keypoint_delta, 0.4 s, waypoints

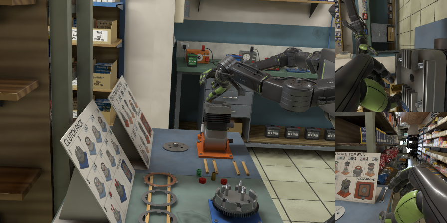R 216 396 1910, -48 62 -62, -85 -49 18, 47, tips 15 16 124, 21 78 126, 4 78 126, -13 78 122, -28 80 109. L 198 388 1622, -53 74 41, -61 0 -79, 13, tips 16 -27 124, 15 -67 125, 7 -44 74, -10 -40 66, -21 -39 60. Base. Camera 611, 1 27 96, 100 -5 0

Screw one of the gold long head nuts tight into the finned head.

R500500500504502499496498501t500500500i500500500m500500500r500500500l500500500 L516500537485500423455500435t500500500i500500500m500500500r500500500l500500500 B500500500
